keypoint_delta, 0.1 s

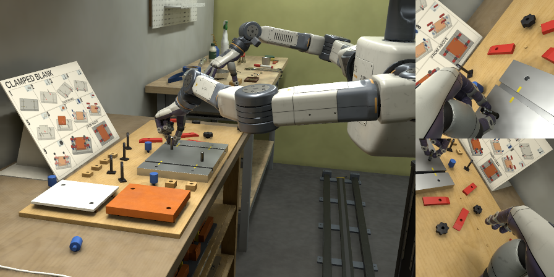R 58 317 1698, 0 100 0, -95 0 -32, 96, tips 15 -12 123, 21 106 124, 4 106 125, -13 107 122, -28 104 102. L -100 432 1412, -4 100 3, 79 5 -61, 0, tips 15 -36 123, 16 -57 125, 7 -45 63, -10 -43 56, -22 -42 51. Base. Camera 494, 1 29 96, 100 -3 0

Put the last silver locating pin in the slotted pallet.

R500500500500500500500500500t500500500i500500500m500500500r500500500l500500500 L500503500504500497496500503t501494498i501505498r500500500l500500500
